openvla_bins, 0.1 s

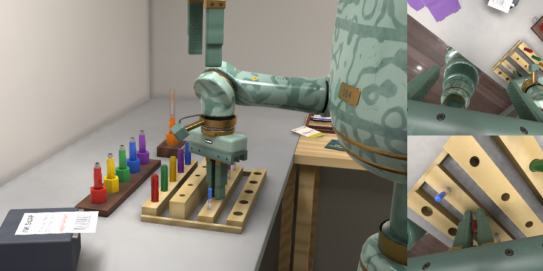R 25 109 1080, -1 96 27, -71 -20 67, 8. L 0 -116 766, -2 96 27, -21 -27 94, 110. Base. Camera 1238, 2 -96 -28

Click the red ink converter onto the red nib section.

128 128 128 128 128 128 0 128 128 128 128 128 128 255 128 128 128
